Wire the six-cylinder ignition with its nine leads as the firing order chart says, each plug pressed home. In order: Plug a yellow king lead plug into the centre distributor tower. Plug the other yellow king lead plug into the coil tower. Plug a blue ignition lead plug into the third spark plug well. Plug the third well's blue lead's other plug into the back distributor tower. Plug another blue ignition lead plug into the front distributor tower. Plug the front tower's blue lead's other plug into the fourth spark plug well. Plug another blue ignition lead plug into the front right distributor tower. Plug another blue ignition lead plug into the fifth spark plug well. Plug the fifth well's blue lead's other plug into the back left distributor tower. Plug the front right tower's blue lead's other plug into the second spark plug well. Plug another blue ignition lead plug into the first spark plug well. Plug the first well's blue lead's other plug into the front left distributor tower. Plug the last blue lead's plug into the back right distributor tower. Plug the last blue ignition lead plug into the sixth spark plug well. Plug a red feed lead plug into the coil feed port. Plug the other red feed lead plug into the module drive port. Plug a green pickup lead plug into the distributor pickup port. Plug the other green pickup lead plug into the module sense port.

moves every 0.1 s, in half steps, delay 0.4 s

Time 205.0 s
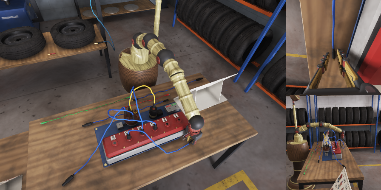C548 R591753379516598511445500583028e540645462

R505506508
R505506508
R503506507
R503506507
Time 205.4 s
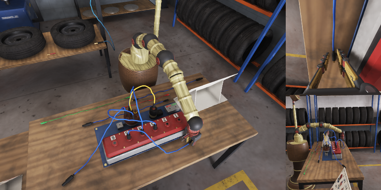C548 R590755378516598510444500583028e540647462

R504506505
R504506505
R498496503
R496496502
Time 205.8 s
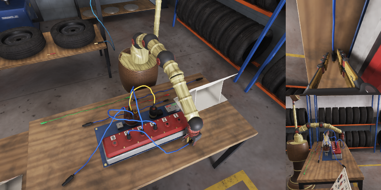C548 R591757379516598510444500583028e541648462

hold
hold
hold
hold
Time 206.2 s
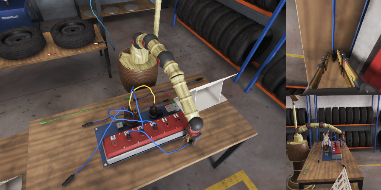C548 R592758380516598510444500583028e541648462

hold
R499496502500500500472
hold
hold
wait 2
